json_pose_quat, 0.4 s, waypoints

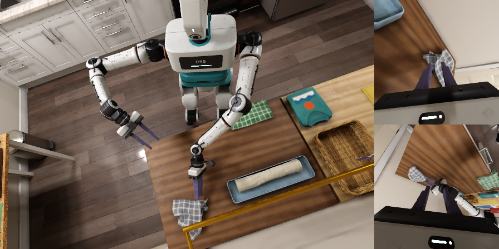R 513 -239 1058, 43 61 -67, -82 57 0, 44. L 749 -30 860, 87 0 -50, 48 -31 82, 31. Base. Camera 754 67 1976, -34 -14 -93, -3 99 -14
{"right": {"position": [0.513, -0.239, 1.058], "rotation": [0.361, -0.421, 0.810, 0.187], "gripper": 0.044}, "left": {"position": [0.749, -0.030, 0.860], "rotation": [0.295, 0.701, 0.510, 0.403], "gripper": 0.031}, "base": [0.000, 0.000, 0.000]}

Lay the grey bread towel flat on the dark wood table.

{"left": {"position": [0.774, -0.029, 0.845], "rotation": [0.296, 0.702, 0.507, 0.404]}}
